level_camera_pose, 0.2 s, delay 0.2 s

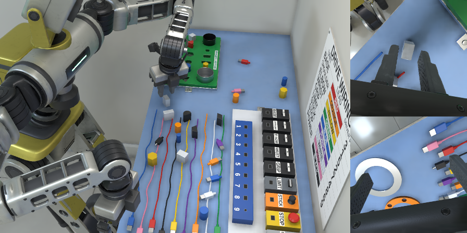R -120 818 522, 0 100 0, 36 0 93, 110. L -30 889 1055, -10 97 22, 90 0 43, 29. Base. Camera 1800, 0 69 72, 100 0 0
R470704381500600500536500593110 L492722514490597522590500543029 B500500500

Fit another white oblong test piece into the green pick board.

R470705381 L492726514490597522591500542029
